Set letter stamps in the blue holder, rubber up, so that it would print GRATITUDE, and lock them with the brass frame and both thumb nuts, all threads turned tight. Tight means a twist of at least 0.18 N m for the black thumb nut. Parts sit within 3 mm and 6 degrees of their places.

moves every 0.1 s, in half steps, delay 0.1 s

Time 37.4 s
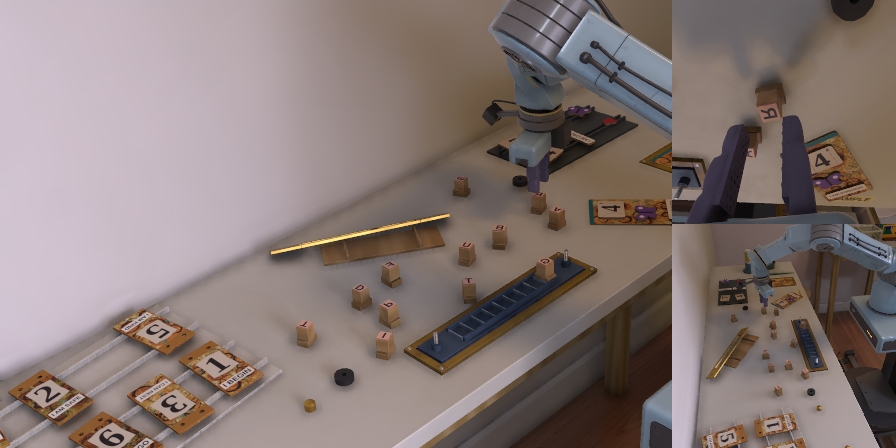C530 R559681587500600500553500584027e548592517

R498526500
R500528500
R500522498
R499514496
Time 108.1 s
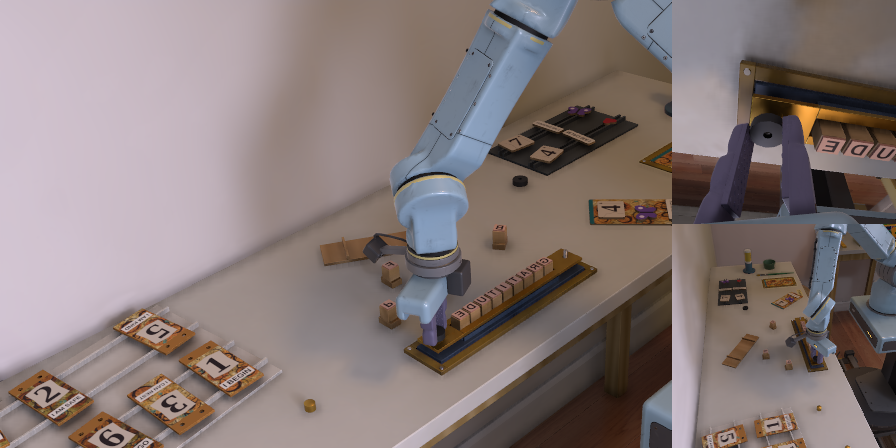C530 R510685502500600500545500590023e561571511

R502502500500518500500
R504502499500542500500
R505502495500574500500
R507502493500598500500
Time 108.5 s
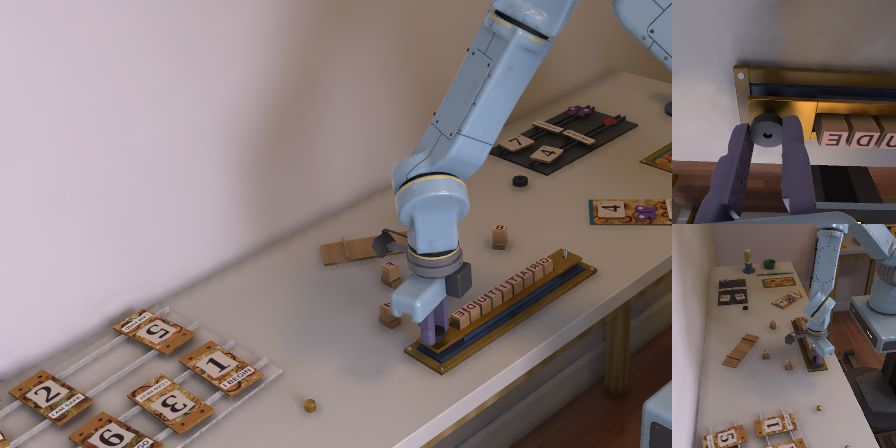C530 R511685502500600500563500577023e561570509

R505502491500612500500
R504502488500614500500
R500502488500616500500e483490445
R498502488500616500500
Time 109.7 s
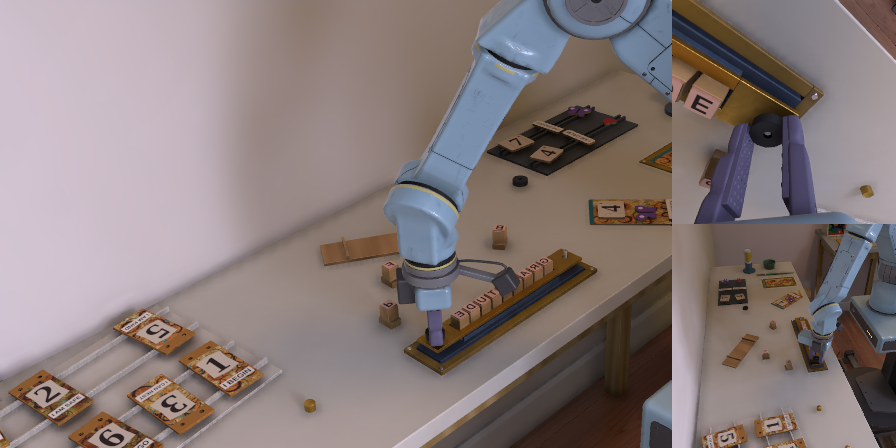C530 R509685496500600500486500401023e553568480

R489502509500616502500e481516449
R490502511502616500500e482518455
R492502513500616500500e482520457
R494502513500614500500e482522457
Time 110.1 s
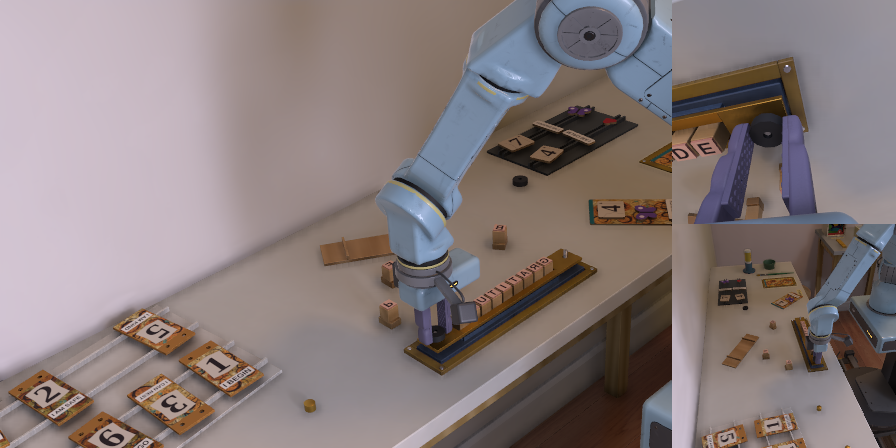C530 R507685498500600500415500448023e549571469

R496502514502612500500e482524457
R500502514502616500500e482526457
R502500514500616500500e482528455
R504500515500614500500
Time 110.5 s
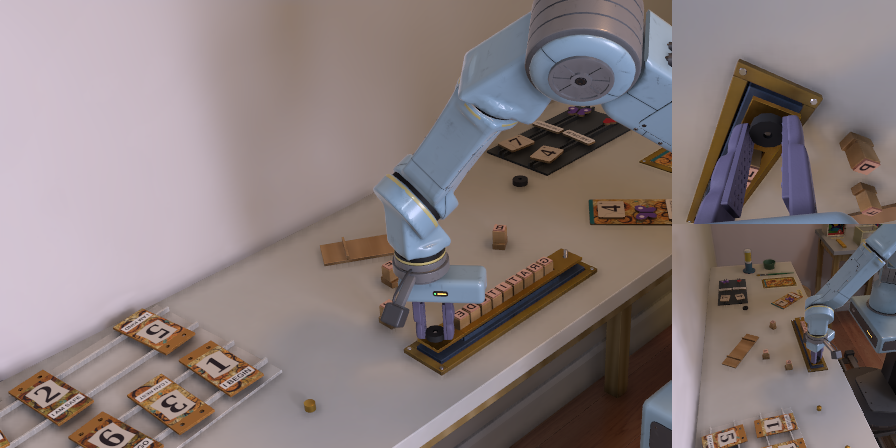C530 R506685500500600500405500531023e545575460

R506502513502616500500
R509500509502614500500
R511500508502616502500
R511500506502616502500
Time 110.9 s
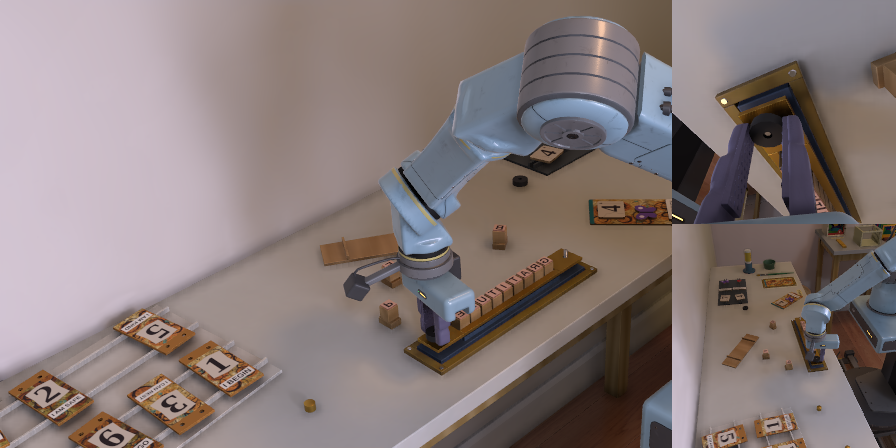C530 R508685502500600500463500593023e542582450

R512500502502616500500
R512500500502614500500
R512500498502616500500e487554448
R511500495502616500500
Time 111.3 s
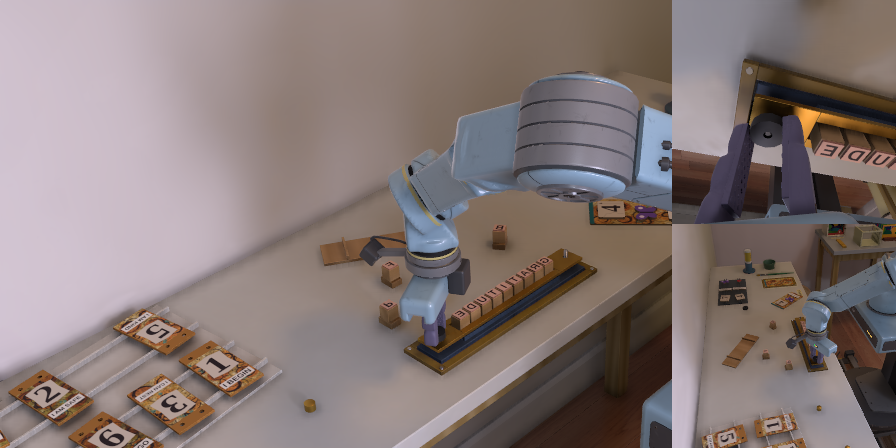C530 R510685502500600500547500588023e539591440

R509500493502616500500
R505500491502610500500
R503500492502584500500
R503500494500556500510
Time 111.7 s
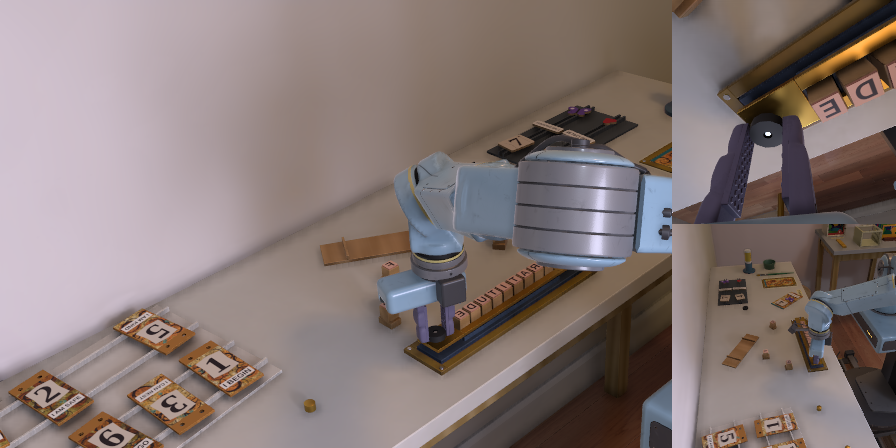C530 R512686500500600500597500524023e537602430

R502500498500528500500
R500500500
hold
hold
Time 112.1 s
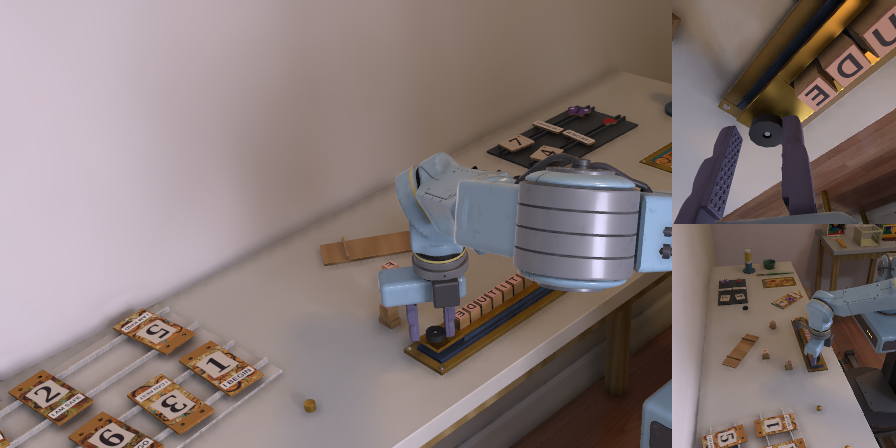C530 R512685500500600500600500506033e537606428

R504498501
R506498501500496500500
R504498503500476500500
R501498506500450500500
R496498512500420498500
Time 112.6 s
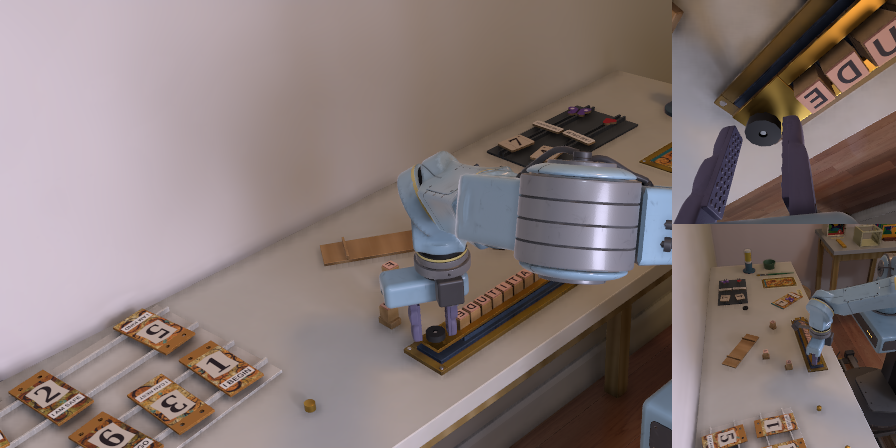C530 R513685500500600500598500519033e537604429

R494500511500398498500
R490500511500388500500
R488500511500386500500
R487500508498388500500e508460546
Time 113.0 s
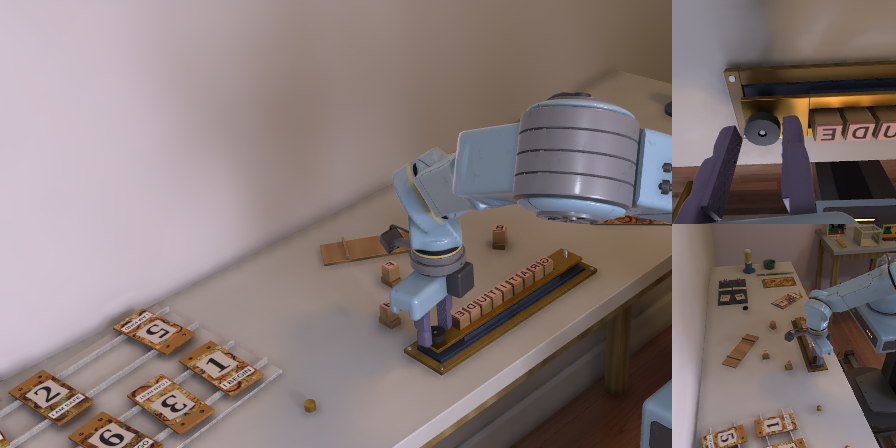C530 R511685503500600500557500582033e539594437

R485500504498386498500
R486500500500384500500
R486500498500386500500
R485498494500386500500
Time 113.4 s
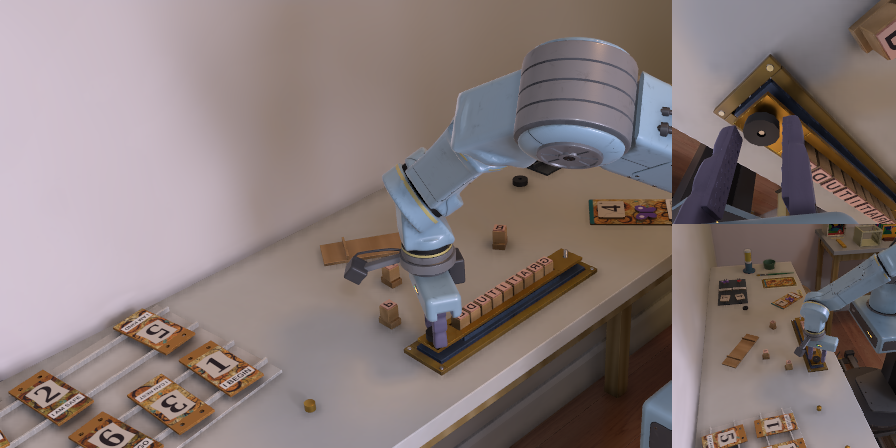C530 R508685503500600500474500596033e541585447

R485500492500386500500
R489500488500386498500
R494500487500386498500
R496500485498386500500
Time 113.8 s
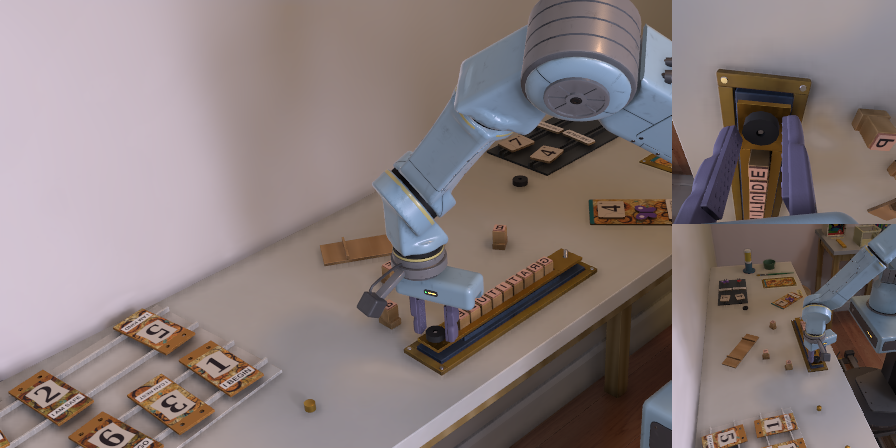C530 R505685501500600500409500542033e544578457

R498500486498386500500e515478536
R502500484500386498500e514480532
R504500484500384498500e517478537
R508500489500386500500
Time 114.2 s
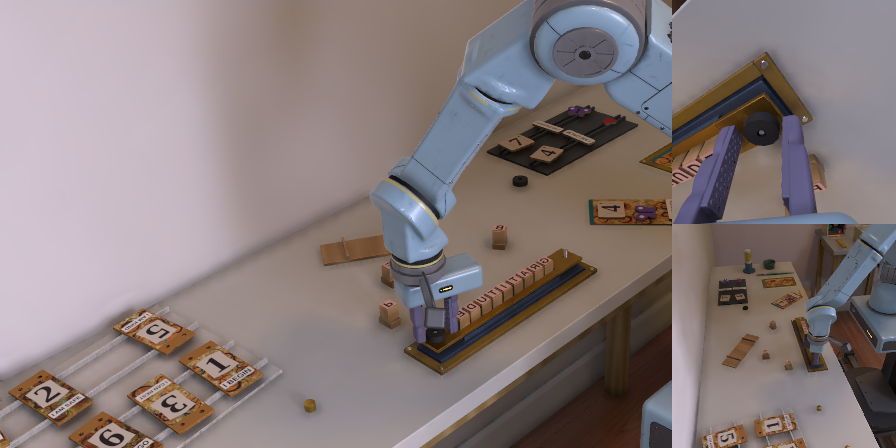C530 R505685498500600500410500457033e547573465

R512500489500388500500
R514500490500386500500
R513500496500388500500
R514500498500386500500
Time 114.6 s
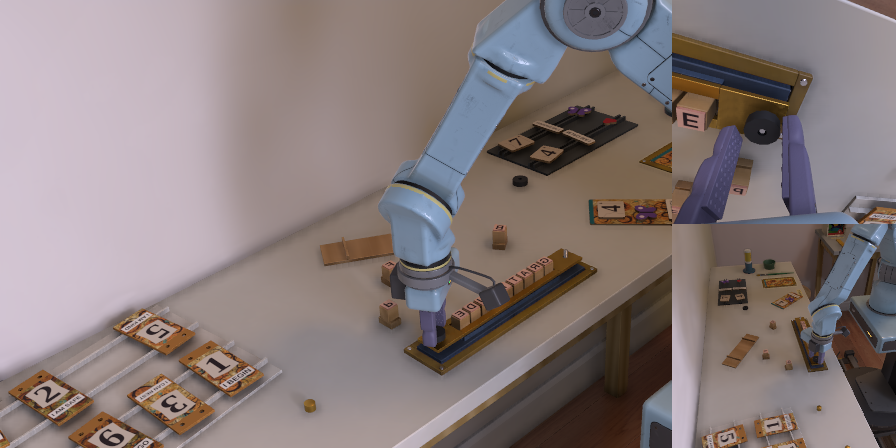C530 R508685496500600500474500403033e551569475

R516500500500386500500
R516500504500386500500
R513500508500386498500e514496542
R511500510500384500500e514498542
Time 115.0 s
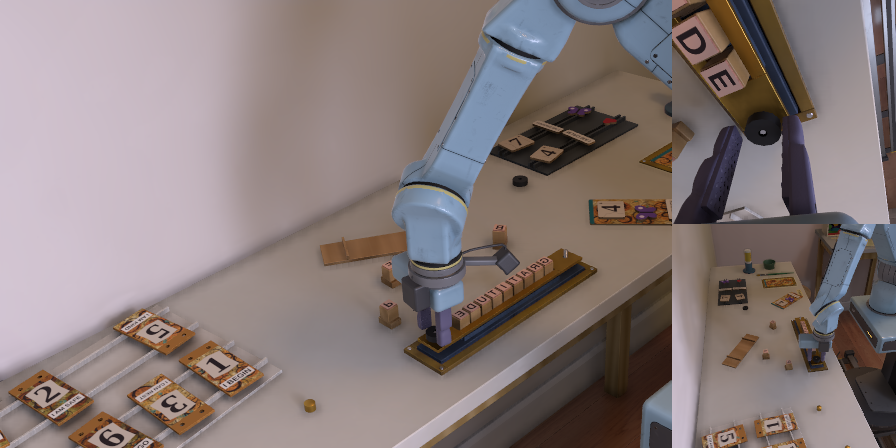C530 R511685496500600500558500418033e555566485

R509500511500386500500
R506500515500386500500
R504500515500388500500
R500500514500386500500
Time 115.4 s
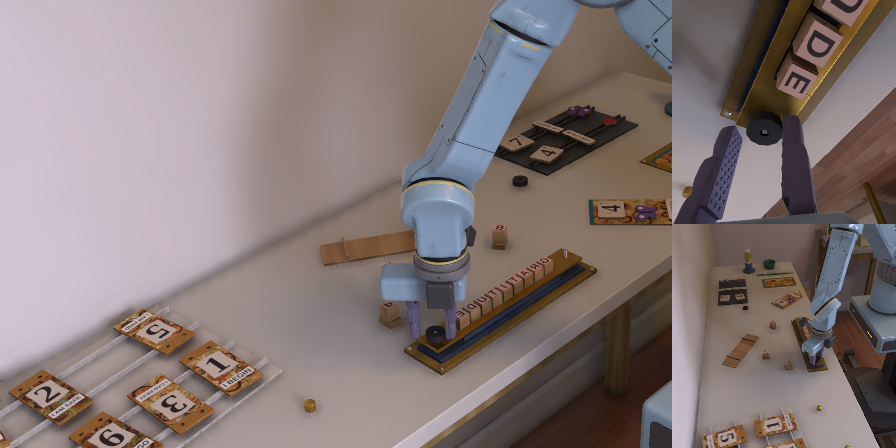C530 R513685499500600500600500492033e558566495

R496500514500386500500
R492502513500386500500
R492500513500394500500e506516541
R493500509500420498500
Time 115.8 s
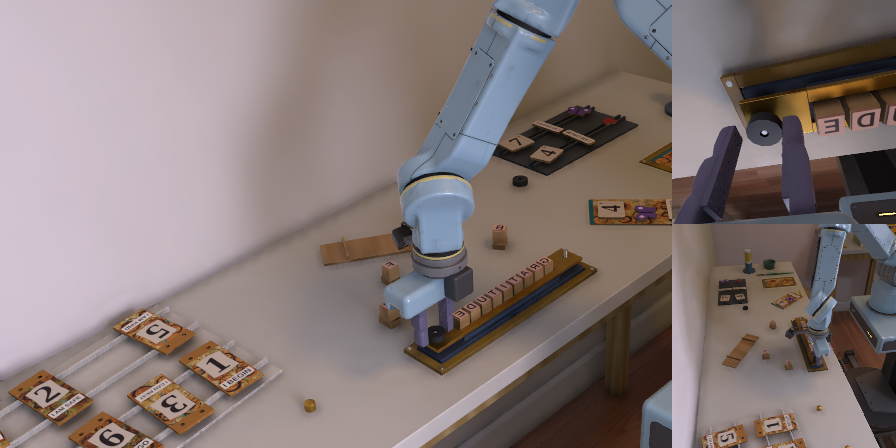C530 R512685502500600500571500570033e561569507

R494500503500448500500
R496500497498476500500
R497500495498494500467
hold
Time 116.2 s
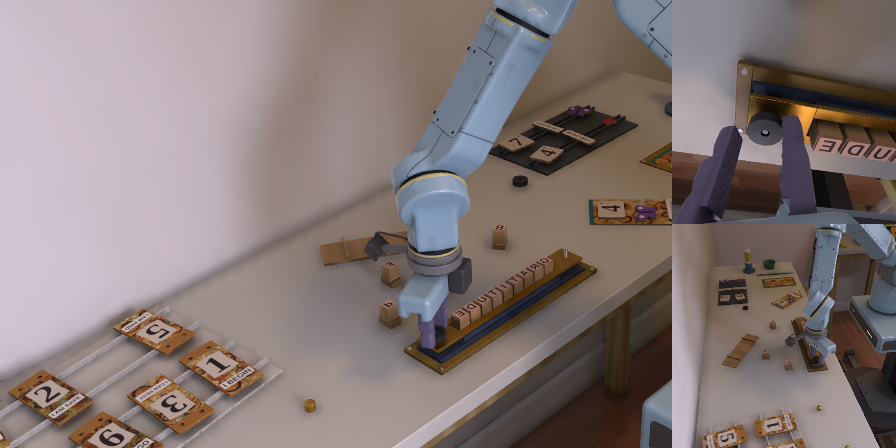C530 R510685503500600500544500590033e562571511

hold
hold
hold
hold
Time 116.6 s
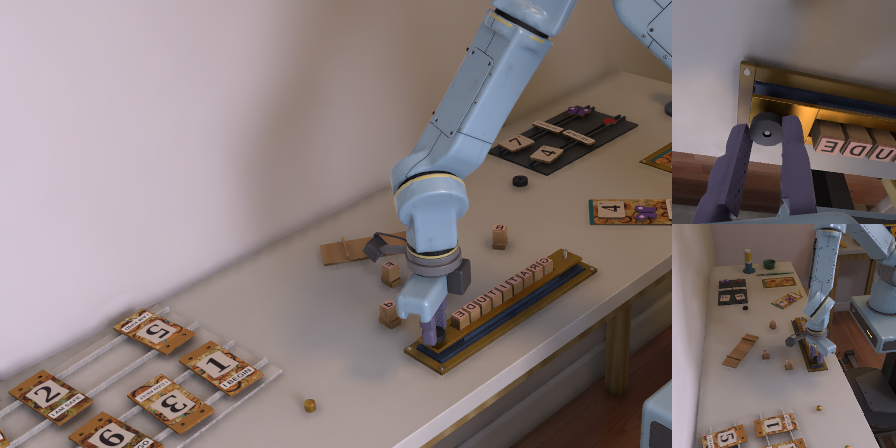C530 R510685502500600500544500590024e562571511

R500500500
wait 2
R502502498500518500500
R505504497500542500500
R505504495500574500500
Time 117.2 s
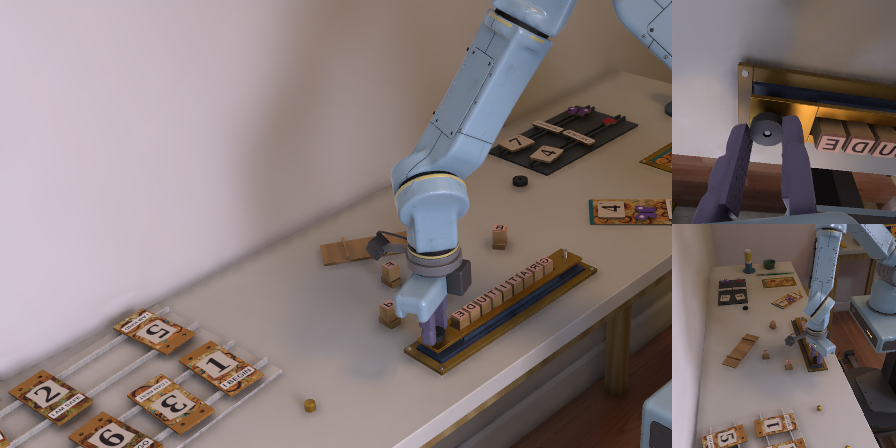C530 R510685502500600500553500585024e562571511

R507504491500600500500
R506504489500612500500
R504504488500616500500
R502504488500618500500e483492445
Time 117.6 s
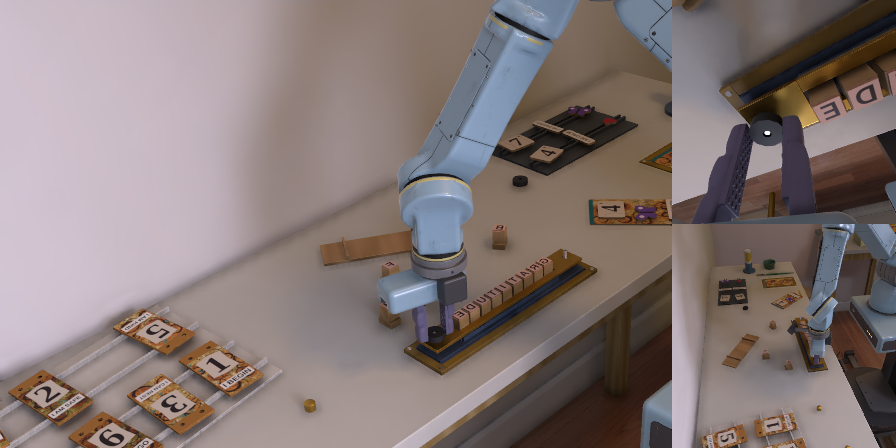C530 R512685500500600500596500527024e560568503

R498504488500618500500e482496443
R495504489500614500500
R493504491500614500500
R491504493500616500500
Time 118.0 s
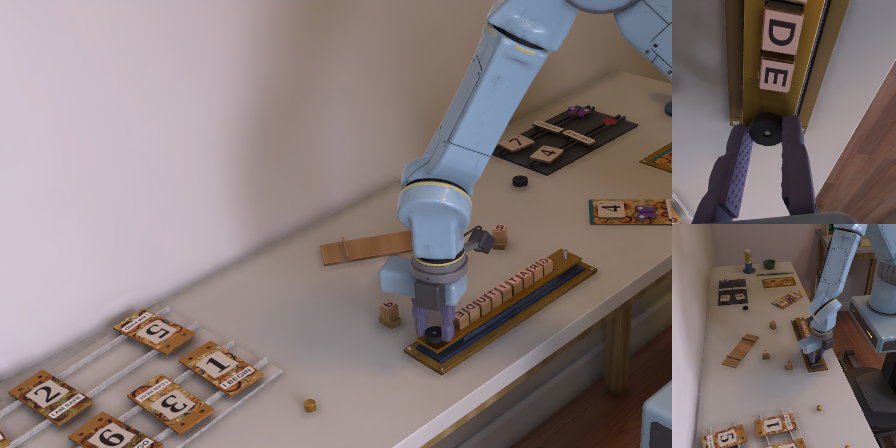C530 R511685498500600500582500443024e557567492

R489504494500618500500
R486504498500618500500
R486504500500616500500
R487504504500616500500
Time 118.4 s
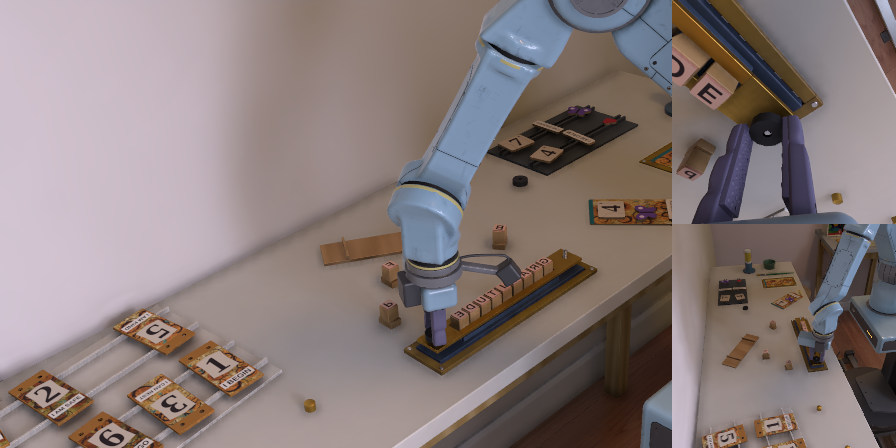C530 R509685496500600500508500400024e554567482

R487504506500614500500e479516451
R488504511500618500500
R490504513500618500500
R492504515500616500500
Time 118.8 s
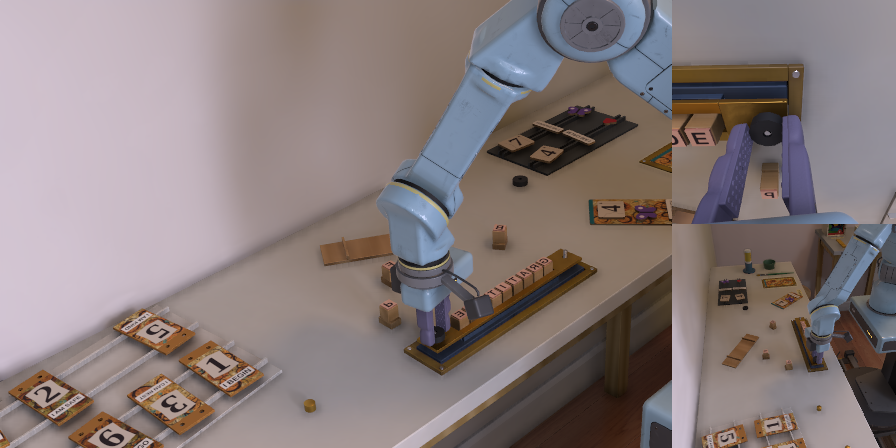C530 R507685497500600500429500430024e550570472

R494504515500616500500
R498504516502616502500
R500504516502616500500
R504504515502616500500e480532453
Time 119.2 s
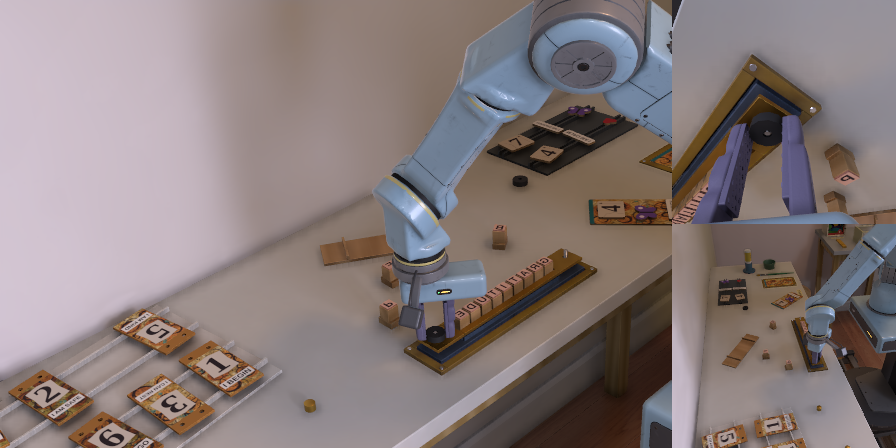C530 R506685499500600500400500509024e547574463

R506504515502618500500e481534449
R509504511502614500500e482534453
R511504510502616502500e482536453
R511504508502616500500
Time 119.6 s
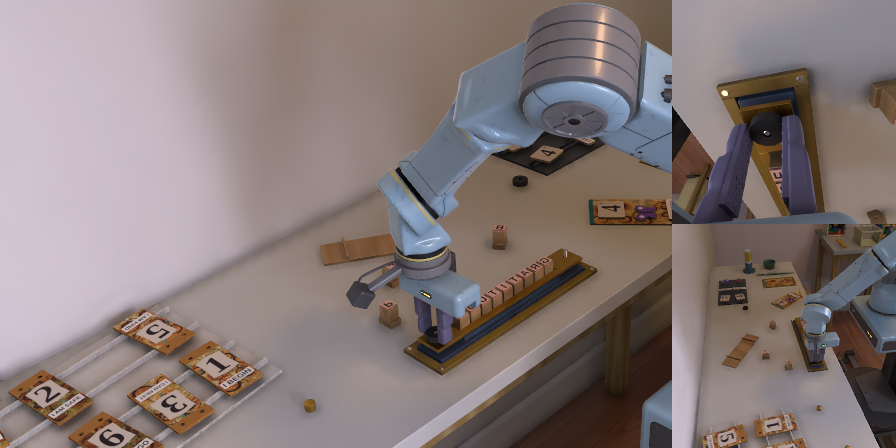C530 R507685502500600499444501583024e543580453

R513504506502616500500
R514504502502618500500
R512504498502616500500
R513504496502616500500
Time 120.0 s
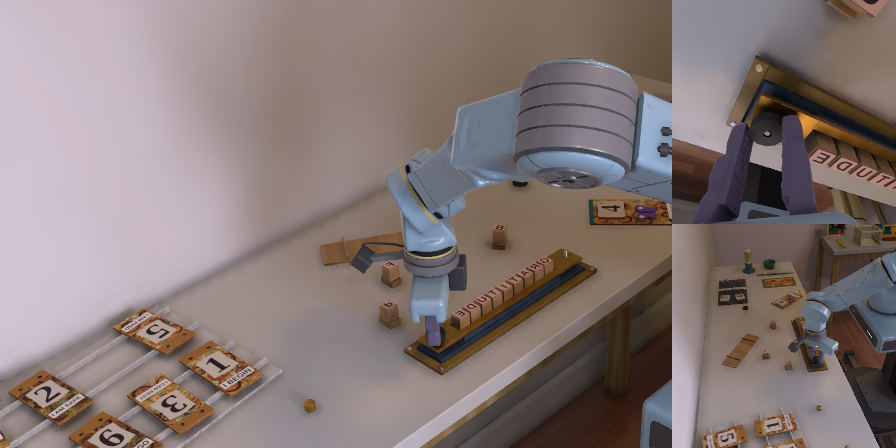C530 R510685502500600499527501596024e540589443

R511504493502616500500
R507504491502614500500
R505502491502610500500
R503502492502588500500
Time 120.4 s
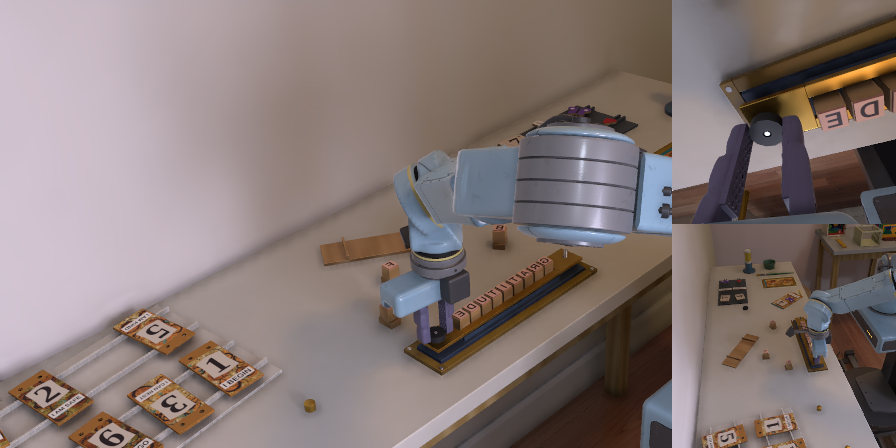C530 R512685501500600500591500542024e538599433

R501502494500558500510e495538477
R501502496500530500508
hold
hold
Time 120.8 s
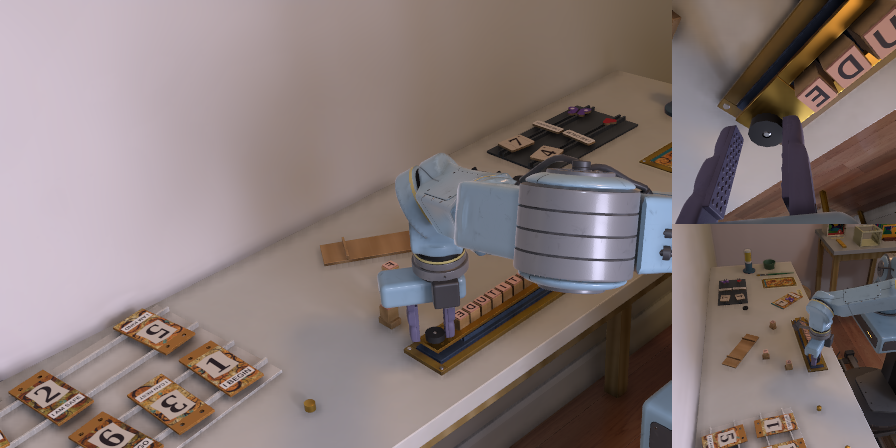C530 R512686500500600500600500506032e537606428

hold
R504500501
R506498503500496500500
R503496505500476500500
R501498506500450498500
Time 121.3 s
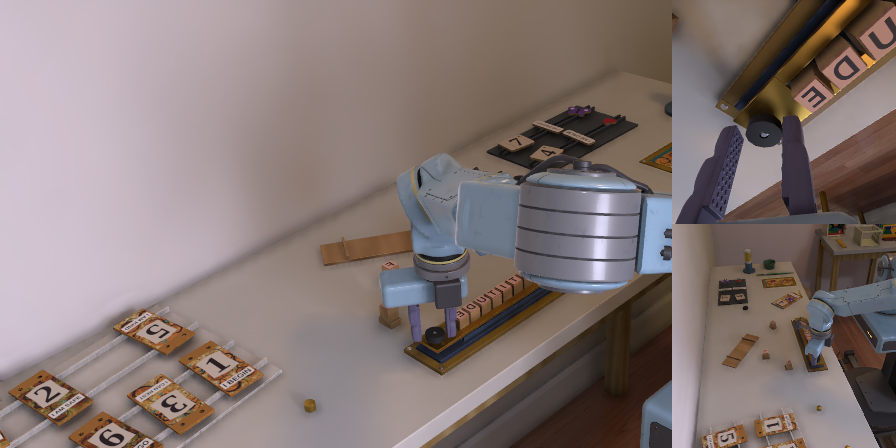C530 R512685500500600500600500508032e537606428

R497500510500422498500
R494502511500398500500
R490500513498388500500
R488498511498386500500
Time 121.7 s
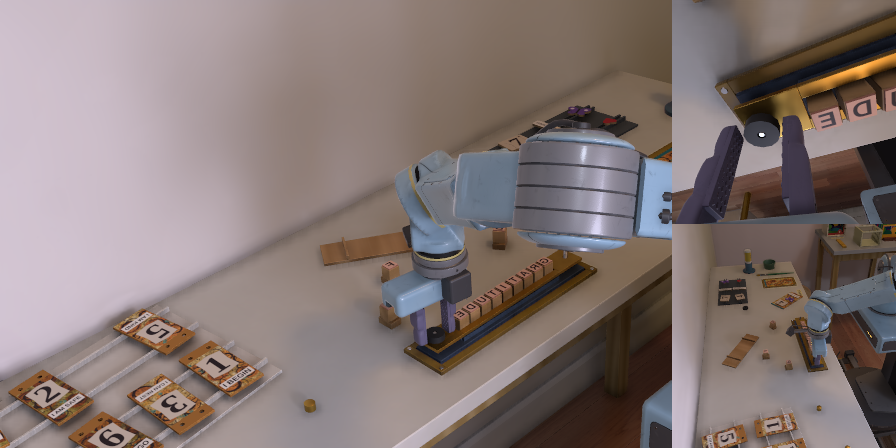C530 R512686502500600500581500559032e538598434

R487500506500386500500
R485500504500386500500
R484500502500386500500
R486500498500386498500
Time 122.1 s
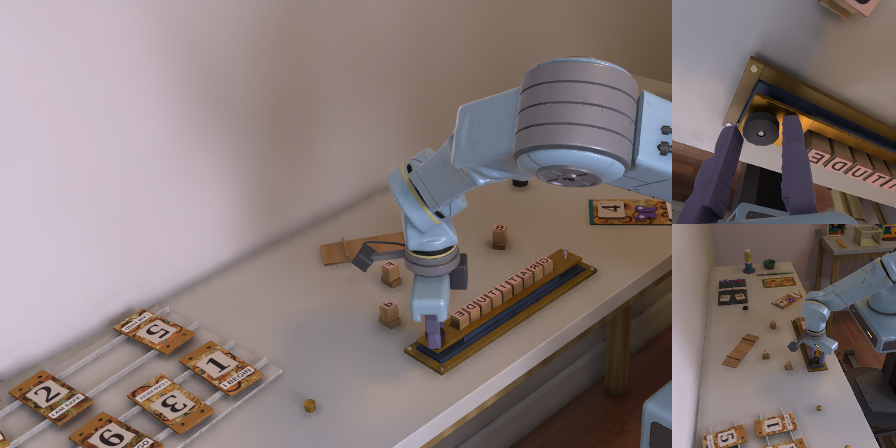C530 R509685503500600500506500600032e540587445

R487498492500388498500e511470538
R487500492500388500500e513472538
R489500490498386500500e515472540
R492500487500386498500
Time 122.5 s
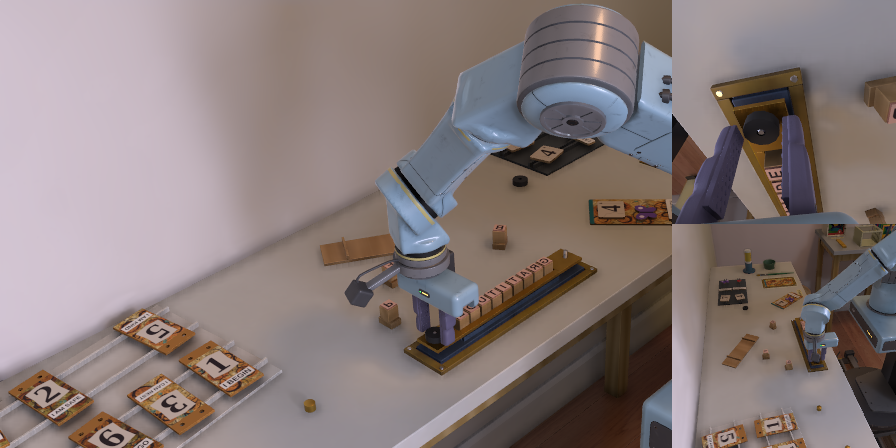C530 R506685502500600500428500569032e543580454

R496500485500388500500
R500500486500388500500
R502500486500388498500
R504500484500386498500
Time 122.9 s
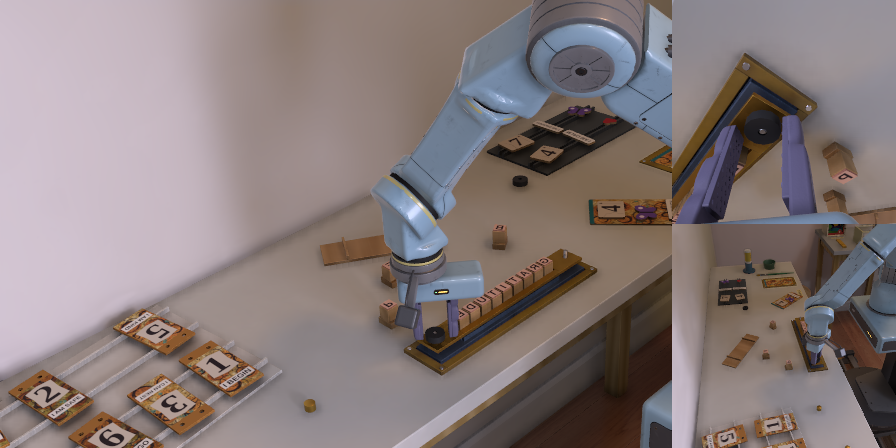C530 R505685499500600500401500490032e547574463

R508500487500388500500
R512498489500386500500
R513500492500386498500
R513500494500386498500
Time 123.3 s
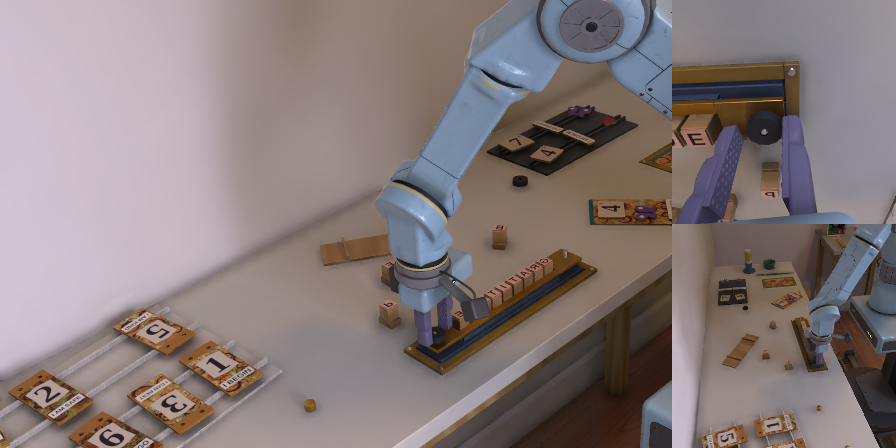C530 R507685496500600500443500418032e550570473

R514500498500388500500e515490540
R516500500498386500500e517490541
R514500504500386500500e516492545
R513502506500386500500e516494549
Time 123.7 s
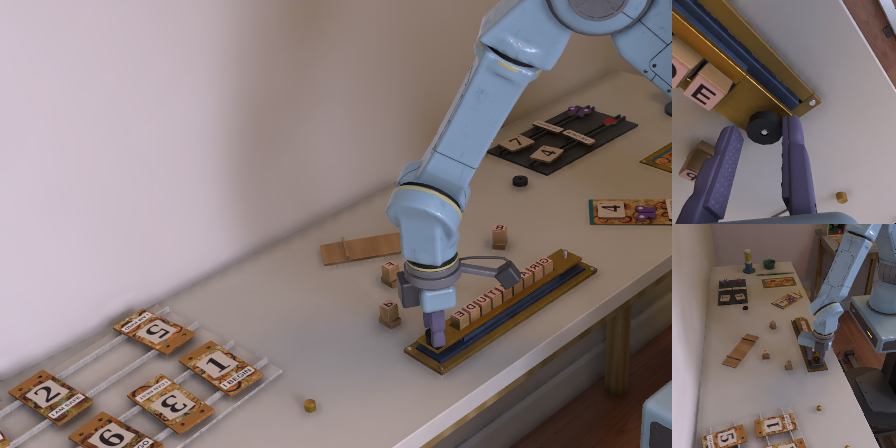C530 R510685496500600500526500403032e554567482

R511500510500386500500e516498549
R508500513500388500500
R506500513500388500500
R504500515500388500500
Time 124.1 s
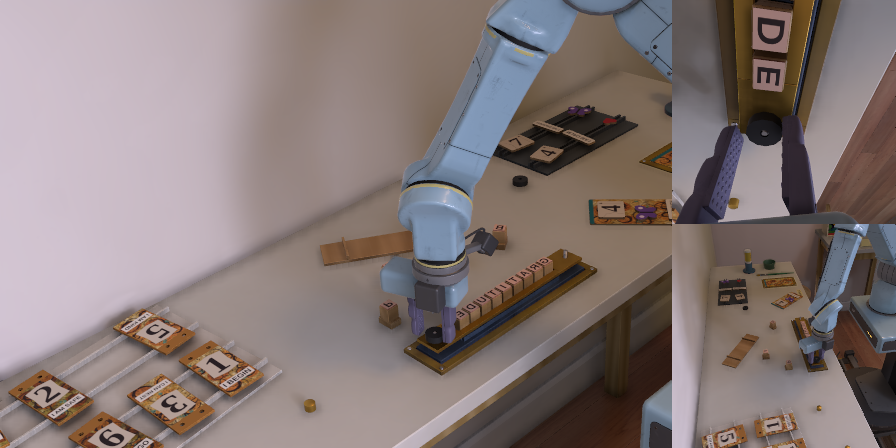C530 R512685498500600500591500458032e557566492

R500500514500386500500
R498500514500386498500
R494500513500388500500
R490500513500396500500e508514542
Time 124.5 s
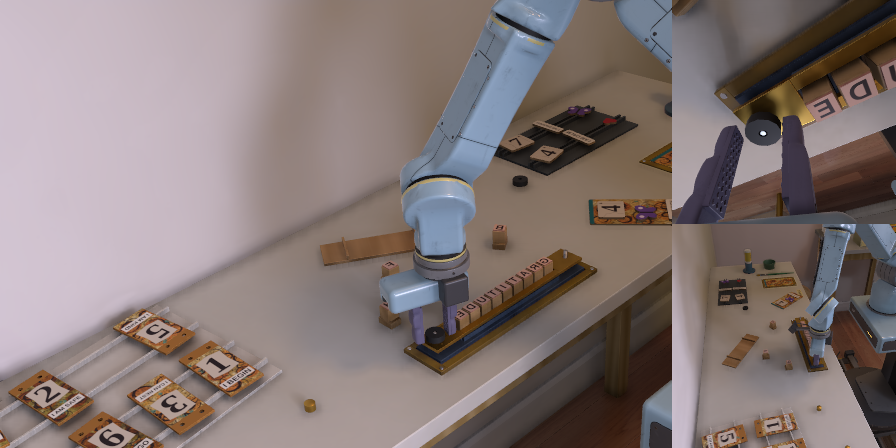C530 R512685501500600500590500543032e560568504

R493500509500420500500e504512527
R494502503500450500500
R496500497500478500500
R497500494498494500468
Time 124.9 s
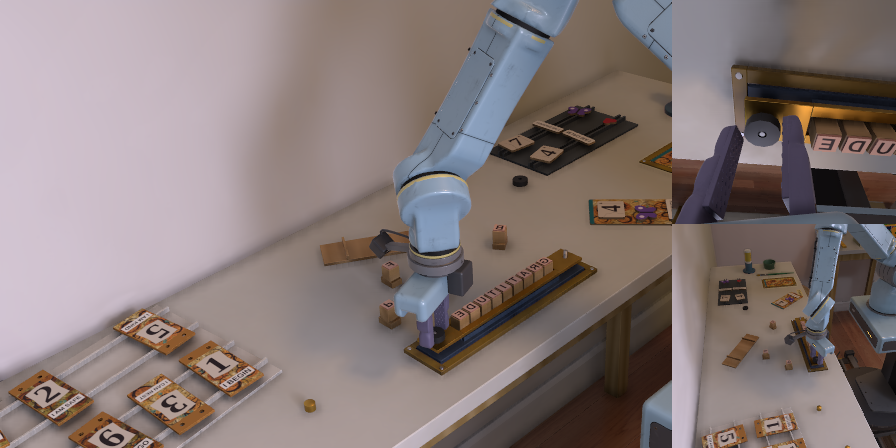C530 R511685503500600500550500587032e562571510

hold
hold
hold
hold
